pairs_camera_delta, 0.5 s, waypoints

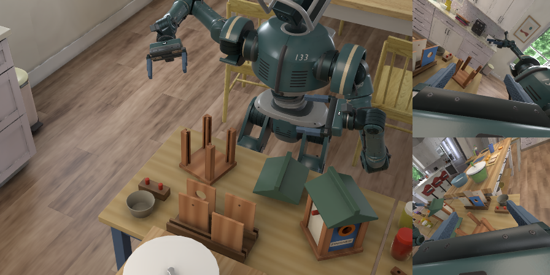R -133 -224 1763, 6 86 -51, -98 15 15, 110. L 304 -74 1602, -93 -13 35, 29 -84 46, 110. Base. Camera 1304, 1 -77 -64

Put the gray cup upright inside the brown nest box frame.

R: position x=+1 y=-1 z=+0 rotation rx=-0.1 ry=+0.0 rz=+0.1 | L: position x=+1 y=-1 z=+0 rotation rx=-0.1 ry=-0.1 rz=+0.1 | base forward=+22 left=-12 turn_left=+0.1
